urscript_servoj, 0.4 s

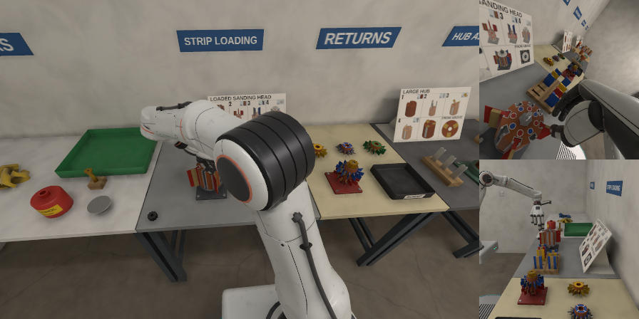R joints -36 23 92 -68 105 94, 560 193 193, 2 -6 -100, 15 -99 6, 17, tips 21 47 176, 33 86 178, 9 85 178, -14 57 89, -31 57 81. Torso joints 505. Base. Camera 23 151 756, 72 -6 -69, -9 -100 0
servoj([-0.6349, 0.4043, 1.6046, -1.1932, 1.8300, 1.6381])
rq_move(223)
set_thumb([0.021, 0.047, 0.176])
set_index([0.033, 0.086, 0.178])
set_middle([0.009, 0.085, 0.178])
set_ring([-0.014, 0.057, 0.089])
set_little([-0.031, 0.057, 0.081])
set_torso([0.505])
set_base([0.000, 0.000, 0.0000])

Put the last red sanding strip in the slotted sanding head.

servoj([-0.4826, 0.3520, 1.6664, -1.1675, 1.7983, 1.6424])
rq_move(222)
set_thumb([0.022, 0.047, 0.176])
set_middle([0.009, 0.086, 0.178])
set_ring([-0.014, 0.057, 0.093])
set_little([-0.030, 0.056, 0.084])
set_base([0.000, 0.000, -0.0003])
